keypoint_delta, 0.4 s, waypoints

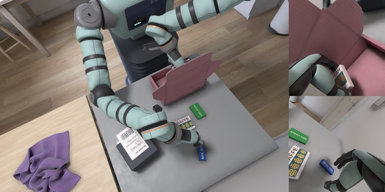R 61 606 120, -1 100 -8, 100 0 -8, 43, tips 13 11 104, 18 67 105, 3 68 105. L 63 598 415, 19 97 12, -55 0 83, 52, tips 13 -3 105, 17 -67 106, 3 -69 105. Base. Camera 705, -13 88 45, 99 14 0

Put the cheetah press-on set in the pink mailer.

R500500500495500501504500500t500500500i500500500m500500500 L500530500509500488492500513t500488500i500508499m500504500 B500500500
